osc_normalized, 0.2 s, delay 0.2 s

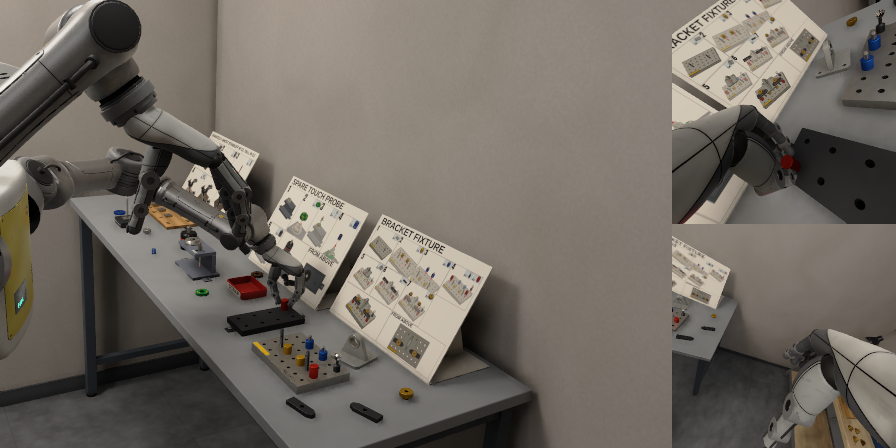R 399 -395 541, 0 0 -100, 100 0 0, 104, tips 9 -10 133, 25 112 135, 7 113 135, -11 113 131. L 679 460 43, 0 0 -100, -96 27 0, 15, tips 15 -32 134, 26 -64 135, 6 -61 136, -11 -44 71. Base. Camera 380 -1227 815, 23 92 -31, 97 -22 7

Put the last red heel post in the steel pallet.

[0.000, 0.000, 0.000, 0.000, 0.000, 0.000, -1.00, 0.000, 0.000, 0.000, 0.000, 0.000, 0.000, 0.000, 0.000, 0.000, 0.000, 0.000, 0.000, 0.000, -0.007, 0.075, 0.000, 0.000, 0.000, 1.00, 0.004, -0.054, -0.017, -0.009, 0.024, -0.009, 0.000, 0.025, -0.011, 0.000, 0.000, -0.010, 0.000, 0.000, 0.000]
